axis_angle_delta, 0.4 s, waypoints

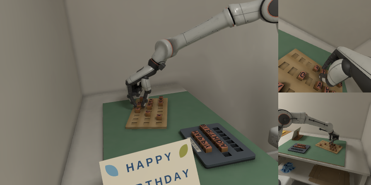R 658 -413 52, 4 -2 -100, 90 -43 4, 5, tips 22 45 176, 23 82 178, 9 61 101, -14 57 90, -30 56 81. Base. Camera 890 456 431, -25 -91 -34, -95 30 -9

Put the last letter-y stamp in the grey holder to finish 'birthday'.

position: -1.2 3.8 3.5; rotation: -0.37 0.62 0.70 2.0; gripper: 0.0; thumb: 0.2 1.9 -0.6; index: 0.3 -1.8 -0.7; middle: 0.0 0.0 -0.7; ring: 0.0 0.1 -0.6; little: 0.1 0.1 -0.5
base: 0.0 0.0 0.0
